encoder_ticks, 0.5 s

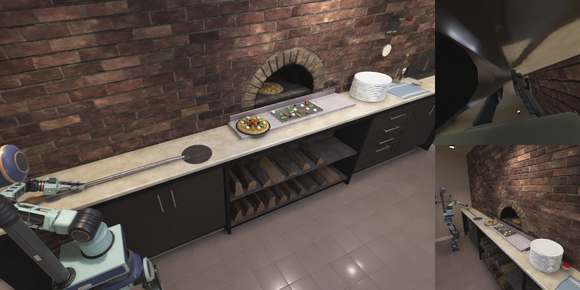R joints -66 74 -57 74 -2 82 -65, 521 101 -4, -1 -90 -43, 100 -1 0, 21. Torso joints 408. Base. Camera -777 -316 1030, 75 -29 -60, -40 -92 -5
1301,2894,1400,2888,2021,2980,1306,21,408,0,0,2048

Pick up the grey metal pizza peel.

1289,2836,1365,2839,1987,3064,1257,0,408,0,0,2048
